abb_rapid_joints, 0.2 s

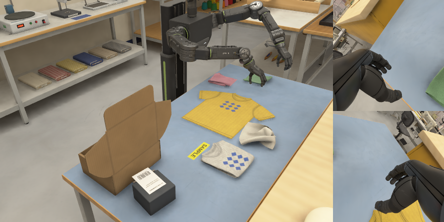R joints 96 42 -100 93 74 -52 36, 611 -140 89, -1 0 -100, 92 38 -1, 48, tips 13 9 104, 18 70 105, 3 70 105, -11 70 102, -23 72 92. L joints 110 34 -123 84 91 -38 31, 642 146 89, 0 0 -100, -93 38 0, 48, tips 12 -9 104, 18 -70 105, 3 -70 105, -10 -70 102, -23 -72 92. Torso joints 614. Base. Camera 1201 -1581 882, -56 63 -55, 76 65 -4
T_ROB_R: MoveAbsJ [96.3,41.8,-99.9,92.8,74.0,-52.4,36.0], vmax, fine, tool0;
T_ROB_R: g_MoveTo 48.0;
T_ROB_R: Set_thumb [12.8,9.0,104.3];
T_ROB_R: Set_index [17.6,69.7,105.2];
T_ROB_R: Set_middle [3.5,69.7,105.3];
T_ROB_R: Set_ring [-10.6,70.4,102.4];
T_ROB_R: Set_little [-23.3,72.0,91.8];
T_ROB_L: MoveAbsJ [109.9,34.0,-122.8,83.7,90.7,-37.5,31.1], vmax, fine, tool0;
T_ROB_L: g_MoveTo 48.0;
T_ROB_L: Set_thumb [12.4,-9.1,104.3];
T_ROB_L: Set_index [17.8,-69.7,105.2];
T_ROB_L: Set_middle [3.2,-69.5,105.1];
T_ROB_L: Set_ring [-10.2,-69.8,101.9];
T_ROB_L: Set_little [-23.5,-72.2,91.7];
Set_torso [613.8];
Set_base [0.0,0.0,0.0];

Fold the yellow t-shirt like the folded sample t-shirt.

T_ROB_R: MoveAbsJ [95.8,39.0,-100.4,87.4,69.1,-55.0,45.6], vmax, fine, tool0;
T_ROB_R: g_MoveTo 47.9;
T_ROB_R: Set_thumb [12.9,8.8,104.3];
T_ROB_R: Set_index [17.6,69.0,105.1];
T_ROB_R: Set_middle [3.5,69.8,105.3];
T_ROB_R: Set_ring [-10.6,70.6,102.4];
T_ROB_L: MoveAbsJ [110.6,31.2,-125.4,81.8,84.5,-39.7,46.0], vmax, fine, tool0;
T_ROB_L: g_MoveTo 47.6;
T_ROB_L: Set_thumb [12.6,-9.7,104.2];
T_ROB_L: Set_index [17.8,-69.9,105.2];
T_ROB_L: Set_middle [3.2,-69.1,105.0];
T_ROB_L: Set_ring [-10.2,-69.5,101.9];
